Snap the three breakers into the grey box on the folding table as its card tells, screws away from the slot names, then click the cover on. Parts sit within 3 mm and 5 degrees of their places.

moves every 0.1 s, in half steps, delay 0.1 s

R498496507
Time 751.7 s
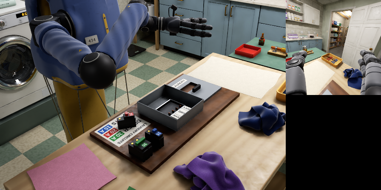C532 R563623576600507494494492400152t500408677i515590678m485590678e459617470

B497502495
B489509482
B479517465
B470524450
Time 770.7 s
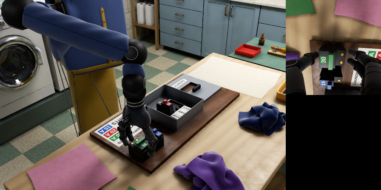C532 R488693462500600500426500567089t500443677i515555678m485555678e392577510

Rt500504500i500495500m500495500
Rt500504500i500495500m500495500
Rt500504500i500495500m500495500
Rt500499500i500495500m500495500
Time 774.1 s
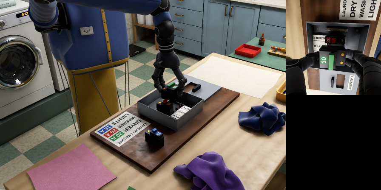C532 R522678531507599492427511567069t500451676i515544678m485543678e412560523

R500528502e504518493
R500514502e503512495
hold
hold
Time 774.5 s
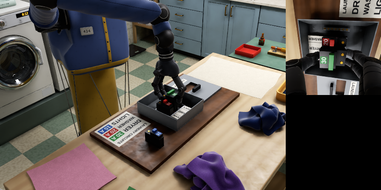C532 R522685531507599492427511567069t500451676i515544678m485543678e413564521

hold
hold
R498500500502498500500
R493502498
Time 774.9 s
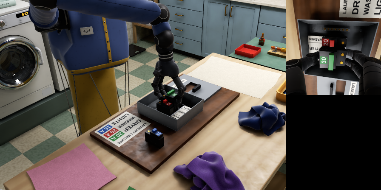C532 R521685531508599492427511567069t500451676i515544678m485543678e413564521

R493504498
R496504501
R497506503
R495504505
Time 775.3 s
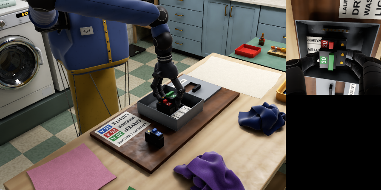C532 R520687530508599494426510566069t500451676i515544678m485543678e411566520

R493504506502498501500
R499504502506498507500
R502506500509500510500
R504510499509500510500
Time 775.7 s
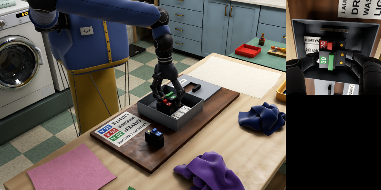C532 R520688531505600496425506566069t500451676i515543678m485543678e412567519

R504510499506500509500
R502508501503500505500
R502508501
R500508502
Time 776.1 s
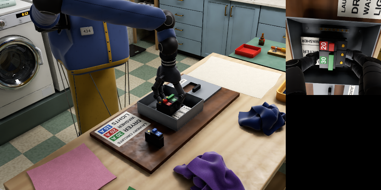C532 R521691530501600501426500567069t500451676i515543678m485543678e416569520

R500512502
R500516502
R500520502
R500522502
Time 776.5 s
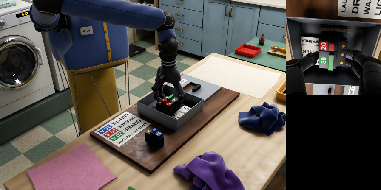C532 R521691530501600501426500567069t500451676i515543678m485543678e417569520

hold
R500516502
R500512502
R500506502
R500502502
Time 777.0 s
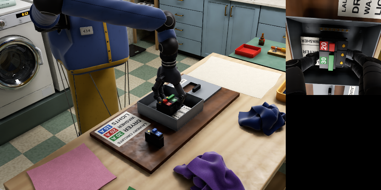C532 R521691530500600501426500567069t500451676i515543678m485543678e417570520

R500498502
R500492502
R500490502
hold
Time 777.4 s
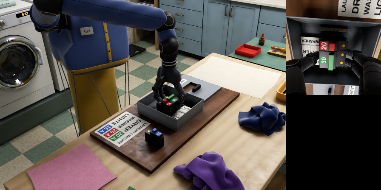C532 R521691530500600501425499567069t500451676i515543678m485543678e417569520

hold
R500494502t500519497i500486498m500486498
R500496502t500503500i500498500m500498500
Rt500499500i500501500m500501500
Rt500498500i500502500m500502500
Rt500497500i500503500m500503500
R500498502t500495500i500508500m500508500
Rt500492500i500511500m500511500
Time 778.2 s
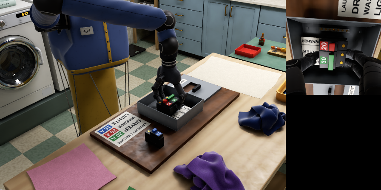C532 R521691530500600501426500567075t500448676i515546678m485546678e417569520

Rt500496500i500508500m500509500
Rm500504500
R501496504
R501486504
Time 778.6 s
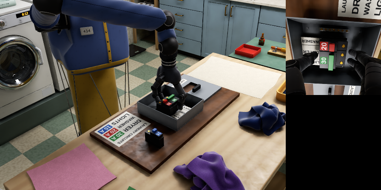C532 R521691530500600501426500567090t500442676i515555678m485555678e417569520

R500470502e498482507
R500448500e493468512
R495432495498500499500
R482430480490502492500
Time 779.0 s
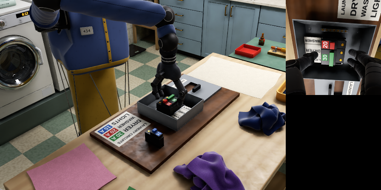C532 R521685530501600501425500567090t500442676i515555678m485555678e415565522

R469438458482506486500
R452454432474508478500
R439470412467510469500
R430482402462512464500e359500474
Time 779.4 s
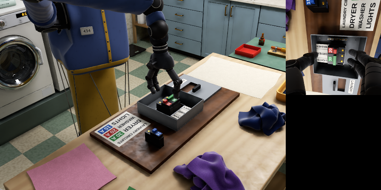C532 R514672520511599488429516568090t500442676i515555678m485555678e400557521

R427486401462512464500e360510478
R436488411464510466500e371524479
R446492425470508471500
R464494447478506479500
